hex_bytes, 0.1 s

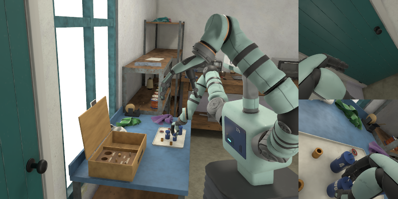R 191 709 1597, 0 100 0, -51 0 86, 21, tips 13 22 104, 18 55 105, 3 55 106. L 91 189 695, 0 100 0, 98 0 19, 81, tips 13 10 103, 18 -89 104, 3 -90 105. Base. Camera 758, 1 28 96, 100 -3 0

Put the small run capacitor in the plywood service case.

800803774800800800EE5800800800800800800800800800800800800800800800000800800800800800800800800800800800800
